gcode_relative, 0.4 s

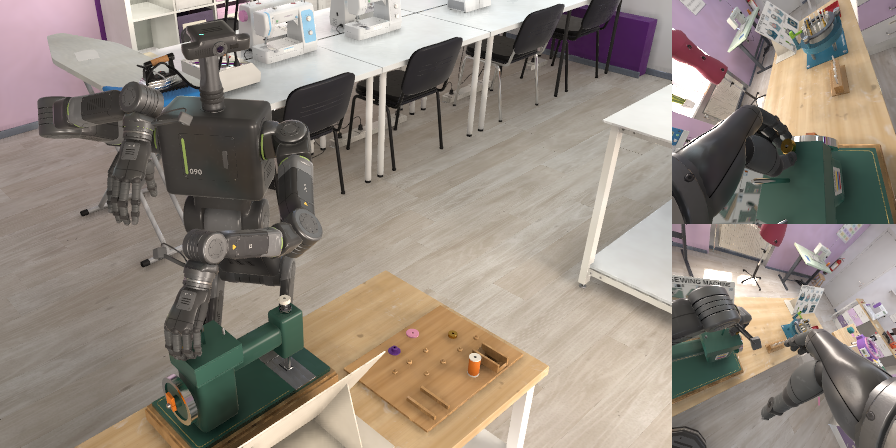R 505 9 536, 0 0 -100, 100 0 0, 96, tips 15 -12 123, 21 106 124, 4 106 125, -13 107 122, -28 104 102. L 666 130 290, 0 0 -100, -99 17 0, 18, tips 17 -30 124, 23 -66 127, 3 -61 125, -12 -57 122, -27 -59 109. Base. Camera 1712 638 1280, -84 -15 -52, -17 99 -1

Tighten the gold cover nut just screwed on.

T2 G91 G1 X-0.4 Y0.2 Z0.2 A0.0 B0.0 C0.0 S34.0
T2 M100 (thumb) -0.4 6.3 0.1
T2 M100 (index) -0.4 -7.4 -0.6
T2 M100 (middle) 0.6 -11.9 0.2
T2 M100 (ring) 0.0 -11.4 0.0
T2 M100 (little) 0.0 -11.0 0.0
